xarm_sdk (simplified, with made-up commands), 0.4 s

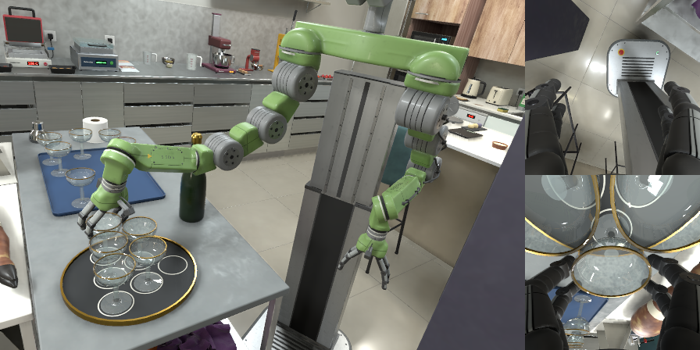R 588 -496 125, -1 -34 -94, 100 -5 0, 90, tips 19 -55 147, 18 52 147, -18 49 147, -18 -52 147. L 133 187 5, 0 0 -100, 0 -100 0, 126, tips 18 74 147, 18 -74 147, -18 -74 147, -18 74 147. Base. Camera 1168 265 744, -82 -40 -42, -49 86 14
right.set_servo_cartesian([588.4, -495.8, 125.2, 180.0, 19.7, 87.4])
right.set_gripper_position(609)
right.move_thumb(19.1, -54.7, 147.0)
right.move_index(18.4, 51.7, 146.6)
right.move_middle(-18.4, 48.5, 147.1)
right.move_ring(-18.4, -52.2, 146.7)
left.set_servo_cartesian([133.2, 186.6, 5.0, -180.0, 0.0, 0.0])
left.set_gripper_position(850)
left.move_thumb(18.4, 74.0, 146.6)
left.move_index(18.4, -74.1, 146.5)
left.move_middle(-18.4, -74.1, 146.5)
left.move_ring(-18.4, 74.1, 146.5)
base.move(0.0, 0.0, 0.0)

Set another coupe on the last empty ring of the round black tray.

right.set_servo_cartesian([587.8, -496.5, 159.6, 180.0, 19.8, 87.4])
right.set_gripper_position(707)
right.move_thumb(18.6, -61.4, 147.0)
right.move_index(18.4, 60.4, 146.6)
right.move_middle(-18.4, 60.1, 147.1)
right.move_ring(-18.4, -61.0, 146.8)
left.set_servo_cartesian([132.9, 186.3, 5.2, -180.0, 0.0, 0.0])
base.move(0.1, 0.1, 0.0)
